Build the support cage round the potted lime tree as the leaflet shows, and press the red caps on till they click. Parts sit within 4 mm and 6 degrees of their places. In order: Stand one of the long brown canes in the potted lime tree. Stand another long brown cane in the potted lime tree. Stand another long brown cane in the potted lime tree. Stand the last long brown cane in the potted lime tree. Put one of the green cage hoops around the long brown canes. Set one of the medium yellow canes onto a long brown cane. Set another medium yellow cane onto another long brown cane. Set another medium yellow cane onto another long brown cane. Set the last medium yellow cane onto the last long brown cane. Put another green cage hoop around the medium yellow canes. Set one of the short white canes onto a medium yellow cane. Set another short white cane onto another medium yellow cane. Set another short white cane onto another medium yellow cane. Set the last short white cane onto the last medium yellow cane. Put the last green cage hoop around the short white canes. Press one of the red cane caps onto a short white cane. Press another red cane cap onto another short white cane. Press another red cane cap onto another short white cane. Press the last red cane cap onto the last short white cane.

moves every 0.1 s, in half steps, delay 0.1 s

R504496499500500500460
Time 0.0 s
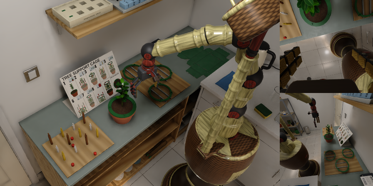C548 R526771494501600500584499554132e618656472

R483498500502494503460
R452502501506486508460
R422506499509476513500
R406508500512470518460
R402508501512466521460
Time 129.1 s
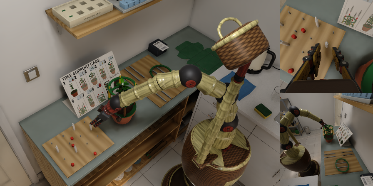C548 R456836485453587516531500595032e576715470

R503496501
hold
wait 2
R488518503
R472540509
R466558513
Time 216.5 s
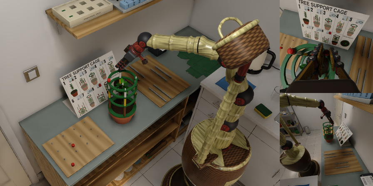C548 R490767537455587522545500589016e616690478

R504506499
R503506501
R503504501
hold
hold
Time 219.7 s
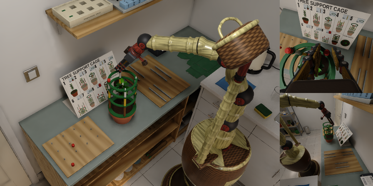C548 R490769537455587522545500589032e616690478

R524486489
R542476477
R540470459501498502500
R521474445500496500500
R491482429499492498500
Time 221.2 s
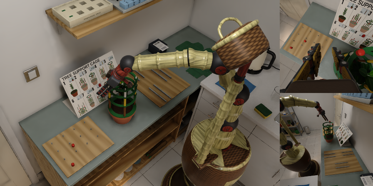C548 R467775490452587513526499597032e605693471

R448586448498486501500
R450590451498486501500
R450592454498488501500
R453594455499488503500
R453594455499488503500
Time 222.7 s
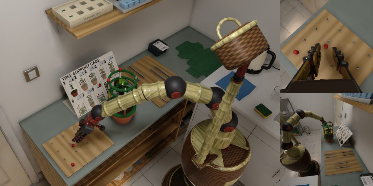C548 R432839458451587500500499600032e560726462

R503494501
hold
hold
hold
R488516501
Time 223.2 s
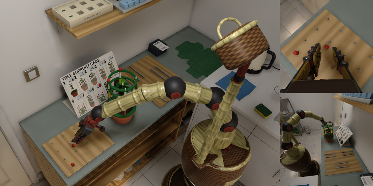C548 R432840458450587500499500600032e559727462

R474536501
R468554500
R471552500
R484546501
R494536499
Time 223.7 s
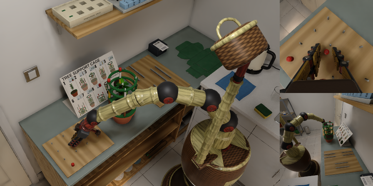C548 R425851458451587500499500600032e552736462

R500528500
R500520500
R503514501
hold
hold
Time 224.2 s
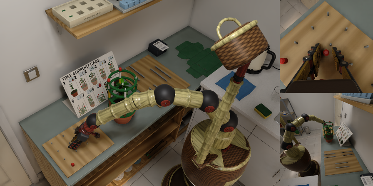C548 R424857458450587500499500600031e549741462

R502496499500500500468
hold
hold
hold
hold
R504494499
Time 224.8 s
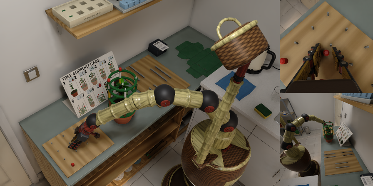C548 R424857458450587500499500600028e549741462

hold
hold
hold
hold
hold
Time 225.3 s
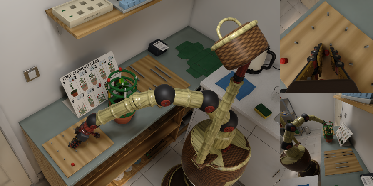C548 R424857458450587500499500600017e549741462

hold
R503474501
R504450499
R513426501
R528420505500502500500
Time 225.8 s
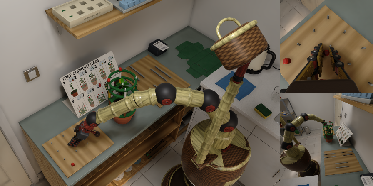C548 R424852458450587500499500600017e551739462

R544410512500506500500
R559408516500508500500
R570410518502508499500
R576414519501510497500
R580418519501510497500
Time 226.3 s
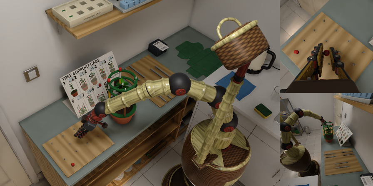C548 R437830461449586502504500600017e564722463

R581420520499510498500
R584422521499510498500
R583420524501510497500
R584420521501510497500
R584420521501510497500
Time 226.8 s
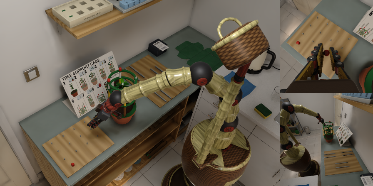C548 R457811466450586506513500599017e585705465

R584422521499508498500
R584422521499508498500
R584422521501510497500
R584420521502510499500
R581420520502510499500
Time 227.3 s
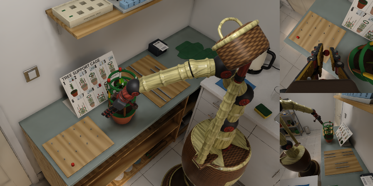C548 R478792471450586510520501598017e608694466

R582420522499510498500
R582420522499510498500
R584420521501510497500
R584420521501510497500
R583420519501510497500
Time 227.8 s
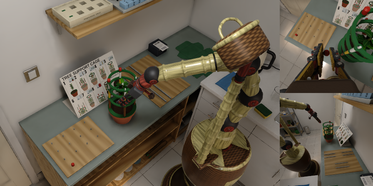C548 R498773477451586514528501596017e632688466

R581422520499508498500
R578424520499508498500
R573430519499508498500
R564438517502506499500
R554448512502504499500
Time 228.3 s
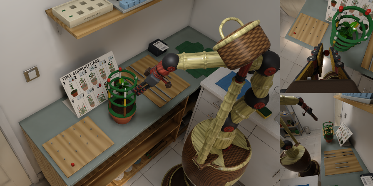C548 R517755482452586516534501594017e653687466

R543458510
R526474507
R512488504499502498500
hold
hold
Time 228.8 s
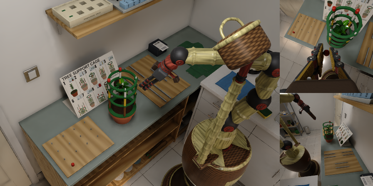C548 R524748484453587517536501593017e661687465

R503496498
hold
hold
R506496498
hold
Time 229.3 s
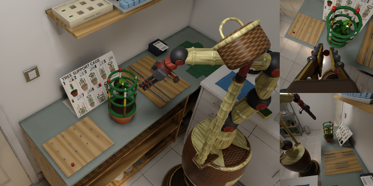C548 R524748483453587517536501593017e661687465

hold
hold
R487508509500498500500
R468520521503496501500
R447534533502492499500
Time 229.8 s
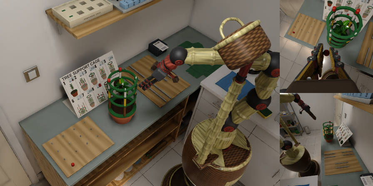C548 R522749484453587517535501594017e660687465

R436538538501490502500
R435542539501490502500
R439540538502490503500
R450534533501492502500
R457526529501494502500
